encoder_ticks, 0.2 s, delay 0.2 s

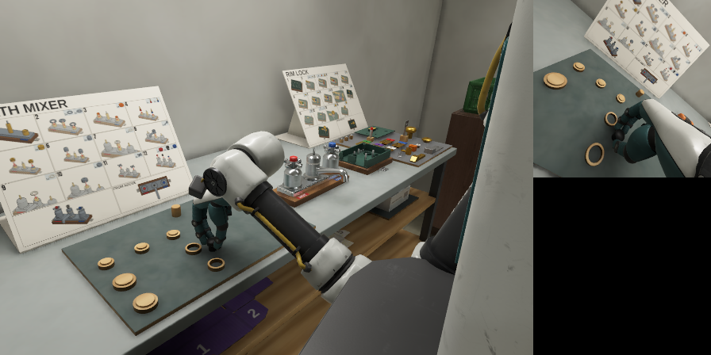R joints 12 -2 110 -9 -84 10, 485 -243 39, 0 0 -100, 98 -21 0, 15, tips 15 32 124, 24 62 126, 7 63 125, -9 40 62, -21 39 56. Torso joints 352. Base. Camera 79 219 434, 48 -78 -39, -85 -53 2
2185,2027,3300,1946,1097,2160,15,15,32,124,24,62,126,7,63,125,-9,40,62,-21,39,56,352,0,0,2048

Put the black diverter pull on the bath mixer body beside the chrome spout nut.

2238,2179,3327,2088,1015,2207,0,16,42,121,23,55,125,6,59,124,-10,40,59,-21,40,53,352,0,0,2048
